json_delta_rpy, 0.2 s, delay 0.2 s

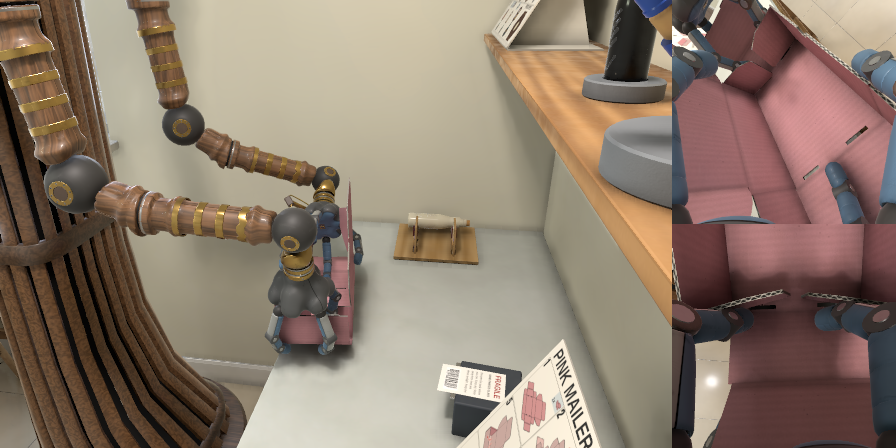R 548 -148 817, -3 26 -96, 77 -61 -19, 88, tips 0 -54 179, 54 1 179, 1 54 179, -55 2 179. L 524 109 852, 12 -88 -46, -99 -8 -11, 170, tips 0 96 179, 94 0 179, 0 -94 179, -86 0 179. Base. Camera 804 -1079 1490, -18 90 -40, 98 19 -2

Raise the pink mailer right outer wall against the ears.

{"right": {"position": {"x": -2.3, "y": 22.9, "z": 15.7}, "rotation": {"roll": 2.5, "pitch": 0.3, "yaw": 0.0}, "thumb": {"thumb_x": 0.0, "thumb_y": -1.1, "thumb_z": 0.8}}, "left": {"grip": 0.80}}
